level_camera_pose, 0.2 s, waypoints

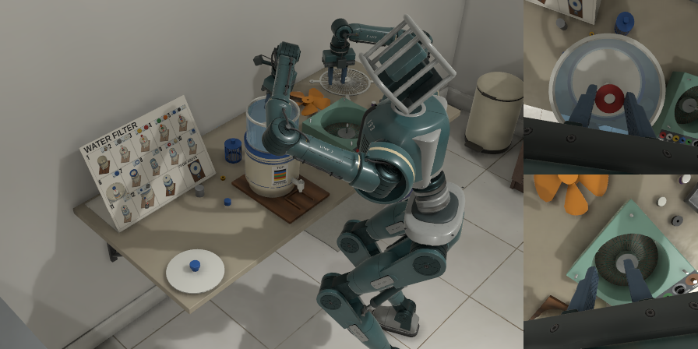R 281 1371 2162, -1 100 0, 98 1 18, 37. L 41 1238 1816, -20 97 17, 65 0 76, 39. Base. Camera 2297, 0 64 76, 100 0 0
R570843790499600500598501518037 L510809704480597517565500576039 B500500500

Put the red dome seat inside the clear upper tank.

L510815704480597517565500576035
